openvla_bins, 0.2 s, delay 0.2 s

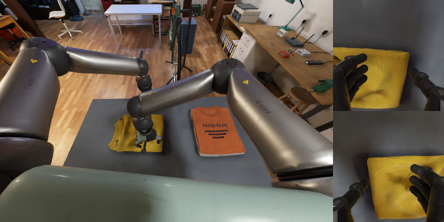R -94 171 627, -1 58 82, -100 1 -2, 78, tips 0 -48 145, 23 49 147, 0 48 147, -23 49 147. L -102 -23 756, 5 57 82, 100 -3 -4, 79, tips 0 49 145, 23 -48 146, 0 -47 146, -23 -49 146. Base. Head 5 55. Camera 736, 0 -57 -82

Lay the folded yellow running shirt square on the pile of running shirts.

135 129 132 128 126 130 108 128 130 128 128 122 128 128 123 128 128 123 128 136 132 130 128 125 131 106 128 126 128 128 134 128 128 133 128 128 134 128 128 128 128 128 128
